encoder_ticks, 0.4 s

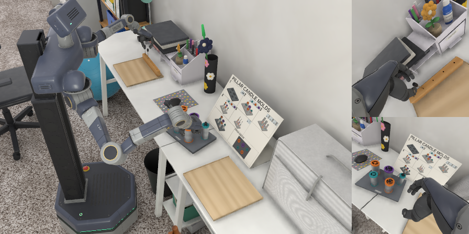R joints 55 65 -58 78 81 -81 -14, 553 -266 202, -13 22 -97, 87 50 0, 48, tips 15 15 124, 24 78 125, 7 79 125, -10 40 66, -22 40 59. L joints 92 69 -66 59 79 -66 -32, 404 673 140, 0 0 -100, -98 -19 0, 22, tips 15 -29 124, 23 -65 125, 6 -65 126, -10 -40 66, -21 -39 60. Torso joints 521. Base. Camera 376 -1467 1323, 8 76 -65, 99 -11 -1
2673,2787,1392,2932,2966,1123,1894,48,15,15,124,24,78,125,7,79,125,-10,40,66,-22,40,59,3099,2834,1296,2715,2942,1302,1680,22,15,-29,124,23,-65,125,6,-65,126,-10,-40,66,-21,-39,60,521,0,0,2048

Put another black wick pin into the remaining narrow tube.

2673,2787,1392,2932,2966,1123,1894,48,15,16,124,24,77,125,7,79,125,-10,40,65,-21,40,59,3096,2812,1293,2704,2932,1320,1665,22,15,-28,124,24,-65,125,6,-65,126,-10,-40,67,-21,-39,60,521,0,0,2048
